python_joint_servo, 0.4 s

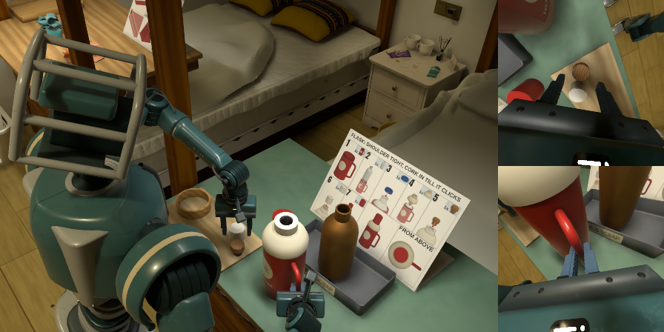R joints -16 38 -7 116 70 -41 -44, 405 -185 108, 57 64 -51, 75 -67 0, 12. L joints 83 26 -109 101 -101 69 -54, 412 74 107, 0 -1 -100, -74 68 -1, 59. Torso joints 489. Base. Camera -194 -727 1156, 49 60 -63, 77 -63 0
right.servo_j([-0.277, 0.658, -0.125, 2.032, 1.215, -0.721, -0.760])
right.gripper.move(0.012)
left.servo_j([1.446, 0.450, -1.901, 1.762, -1.765, 1.209, -0.949])
left.gripper.move(0.059)
torso.move(0.489)
base.move(0.000, 0.000, 0.000)

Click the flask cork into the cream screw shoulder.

right.servo_j([-0.280, 0.657, -0.125, 2.030, 1.220, -0.714, -0.773])
right.gripper.move(0.000)
left.servo_j([1.437, 0.454, -1.905, 1.756, -1.771, 1.198, -0.966])
